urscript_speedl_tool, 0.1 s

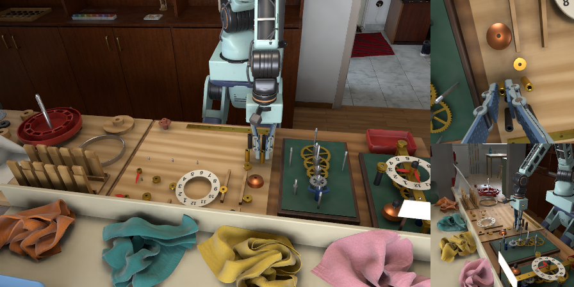R 102 631 767, 0 100 1, -99 0 12, 14. Base. Camera 681, -4 61 79, 100 6 0

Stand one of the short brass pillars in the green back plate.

speedl(in_tool([0.000, 0.000, -0.039, 0.00, 0.00, 0.00]), a=5)
rq_move(240)
set_base([0.000, 0.000, 0.00])
